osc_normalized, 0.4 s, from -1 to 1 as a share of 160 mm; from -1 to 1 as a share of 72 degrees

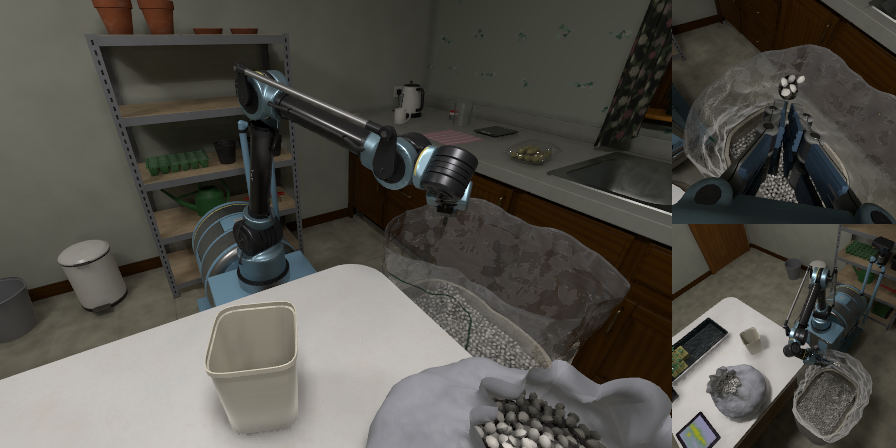R 769 363 1055, -48 61 -63, 79 62 0, 6. Camera 1275 -228 1425, -76 41 -50, 48 88 -1

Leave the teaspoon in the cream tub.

[0.255, -0.538, 0.080, -0.004, -0.001, -0.085, 1.00]
